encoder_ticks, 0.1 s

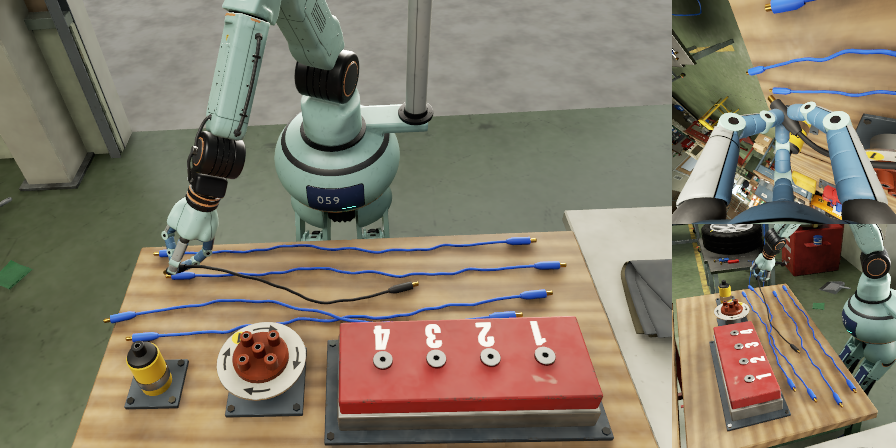R joints 23 17 117 -50 23 -32, 434 -283 147, 22 -47 -86, 62 74 -25, 9, tips 0 -8 143, 14 5 145, -13 5 145. Torso joints 285. Base. Camera 1177 102 960, -72 -7 -69, -3 100 -7
2311,2247,3377,1480,2313,1683,9,0,-8,143,14,5,145,-13,5,145,285,0,0,2048

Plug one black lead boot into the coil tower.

2330,2232,3348,1626,2302,1615,0,0,-1,139,-4,-2,135,4,-2,135,285,0,0,2048
